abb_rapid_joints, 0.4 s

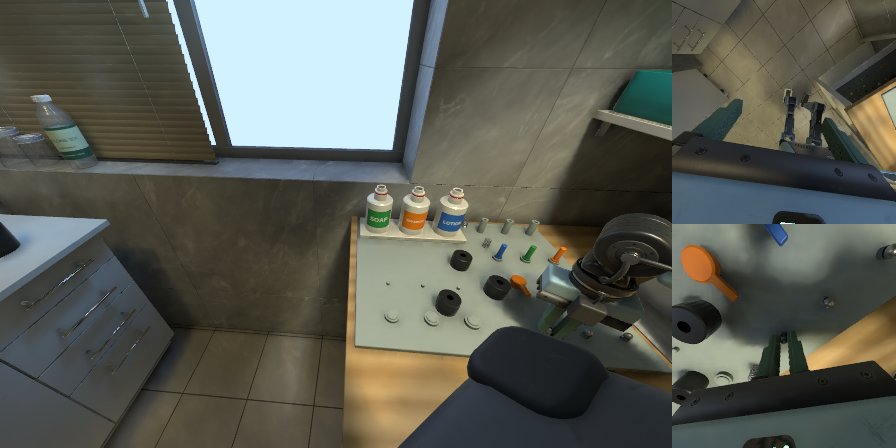R joints 127 131 -99 136 -96 89 -106, 191 -522 34, 0 0 -100, -93 -38 0, 12. L joints 15 135 53 113 141 -94 53, 363 236 351, 0 0 -100, 0 -100 0, 110. Torso joints 341. Base. Head -33 36. Camera 209 -47 456, 68 -44 -59, -54 -84 0
T_ROB_R: MoveAbsJ [127.4,130.6,-99.2,136.1,-95.8,89.5,-106.4], vmax, fine, tool0;
T_ROB_R: g_MoveTo 12.3;
T_ROB_L: MoveAbsJ [15.1,135.5,53.4,112.6,140.9,-94.5,53.2], vmax, fine, tool0;
T_ROB_L: g_MoveTo 110.0;
Set_torso [340.9];
Set_base [0.0,0.0,0.0];
Set_head [-32.9,36.5];

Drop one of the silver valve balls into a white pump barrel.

T_ROB_R: MoveAbsJ [127.4,130.6,-98.6,136.1,-95.5,89.8,-106.3], vmax, fine, tool0;
T_ROB_R: g_MoveTo 9.3;
Set_base [-0.3,-0.1,0.0];
